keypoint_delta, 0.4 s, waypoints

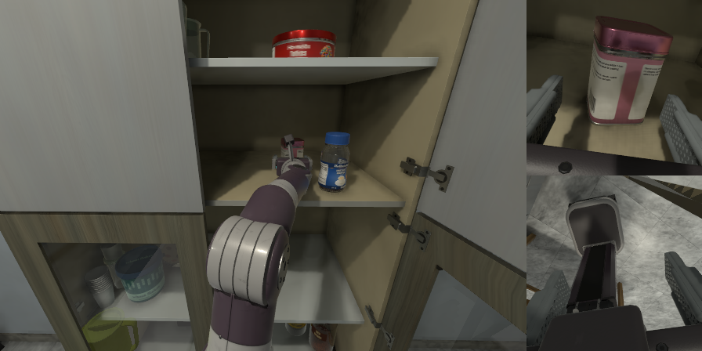R 388 558 20, 0 100 0, 70 0 -72, 94. L 95 195 681, 7 5 100, 100 1 -7, 94. Camera 781, 0 35 94, 100 0 0

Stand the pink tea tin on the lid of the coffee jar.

R500500501 L513513587503497498503497501
